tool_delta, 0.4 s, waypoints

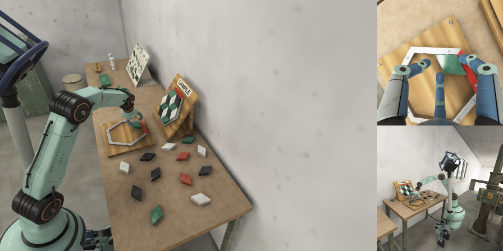R -326 806 1013, -7 92 39, 82 28 -50, 48, tips 0 -30 149, 44 25 148, -14 8 147. Base. Camera 871, 2 63 77, 100 -3 0

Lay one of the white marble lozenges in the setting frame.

R500500500500500500503t500483500i489494501m501500500 B500500500
